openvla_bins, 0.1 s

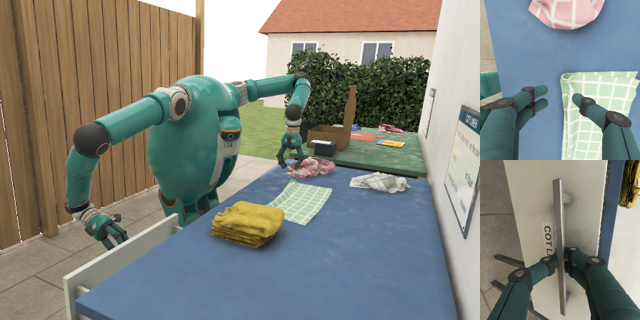R -360 281 1018, 77 57 -27, 45 -79 -41, 0, tips 0 -5 144, 12 1 145, -12 2 145. L 221 25 1435, -2 96 27, 88 14 -44, 36, tips 0 27 145, 12 -26 147, -12 -26 146. Base. Camera 1290, 4 -97 -26

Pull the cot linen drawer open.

123 127 130 130 127 133 0 128 128 128 128 128 128 128 128 128 128 128 128 128 128 128 74 128 128 128 128 128 128 128 128 128 128 128 128
